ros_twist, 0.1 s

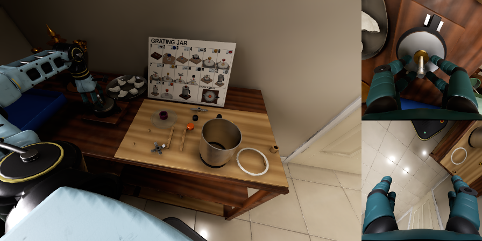R 365 -298 380, 0 0 -100, 48 88 0, 112, tips 19 -66 131, 19 66 131, -19 66 131, -19 -66 131. L 329 639 84, 0 0 -100, -73 -69 0, 35, tips 19 24 131, 19 -27 132, -19 -19 129, -19 17 129. Base. Head 33 49. Camera 118 43 526, 55 36 -75, 54 -84 0

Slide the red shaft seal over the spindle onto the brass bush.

right_twist: {linear: {x: 0.000, y: 0.000, z: 0.000}, angular: {x: 0.00, y: 0.00, z: 0.00}}
right_gripper: {position: 0.112}
right_thumb: {thumb_x: 0.000, thumb_y: 0.000, thumb_z: 0.000}
right_index: {index_x: 0.000, index_y: 0.000, index_z: 0.000}
right_middle: {middle_x: 0.000, middle_y: 0.000, middle_z: 0.000}
right_ring: {ring_x: 0.000, ring_y: 0.000, ring_z: 0.000}
left_twist: {linear: {x: 0.000, y: 0.000, z: 0.000}, angular: {x: 0.00, y: 0.00, z: 0.00}}
left_gripper: {position: 0.035}
left_thumb: {thumb_x: 0.000, thumb_y: 0.000, thumb_z: 0.000}
left_index: {index_x: 0.000, index_y: 0.000, index_z: 0.000}
left_middle: {middle_x: 0.000, middle_y: 0.000, middle_z: 0.000}
left_ring: {ring_x: 0.000, ring_y: 0.000, ring_z: 0.000}
cmd_vel: {linear: {x: 0.000, y: 0.000}, angular: {z: 0.00}}
head: {pan: 0.00, tilt: 0.00}
